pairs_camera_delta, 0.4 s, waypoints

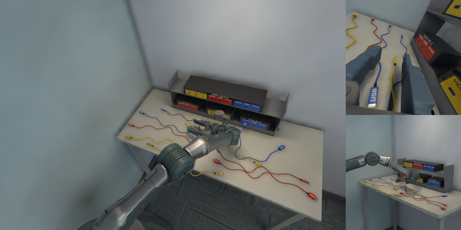R 131 42 1099, -66 -26 71, 64 -69 34, 52. Base. Camera 945, -13 -63 -77

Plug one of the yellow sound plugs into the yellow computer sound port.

position x=-15 y=+0 z=+18 rotation rx=+0.5 ry=+1.5 rz=+1.1 grip=-23 | base forward=+0 left=+0 turn_left=+0.0
